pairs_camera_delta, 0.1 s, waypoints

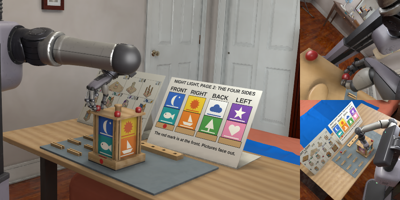R -182 23 1485, -4 98 20, -85 8 -52, 16, tips 12 23 105, 20 50 106, 5 53 106, -8 36 47. Base. Camera 526, 4 -98 -20

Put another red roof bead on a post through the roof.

position x=+0 y=-7 z=-2 rotation rx=-0.4 ry=+0.5 rz=+0.0 grip=+6 thumb thumb_x=+0 thumb_y=-3 thumb_z=+0 index index_x=+0 index_y=+4 index_z=+0 middle middle_x=+0 middle_y=+4 middle_z=+0 ring ring_x=+0 ring_y=-1 ring_z=+1 | base forward=+0 left=-1 turn_left=+0.0
